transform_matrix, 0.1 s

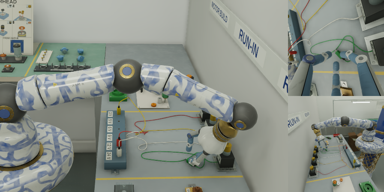R 591 -114 44, -23 50 -83, 35 -76 -55, 26, tips 0 -21 147, 18 11 147, -18 11 147. Base. Camera 137 -888 734, 30 82 -48, 95 -32 4
matrix: 0.908 0.347 -0.233 0.591 0.418 -0.757 0.502 -0.114 -0.003 -0.553 -0.833 0.044; gripper: 0.026; thumb: 0.000 -0.021 0.147; index: 0.018 0.011 0.147; middle: -0.018 0.011 0.147
base: 0.000 0.000 0.000

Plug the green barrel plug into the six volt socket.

matrix: 0.926 0.313 -0.211 0.591 0.378 -0.772 0.511 -0.113 -0.003 -0.553 -0.833 0.038; thumb: 0.000 -0.022 0.147
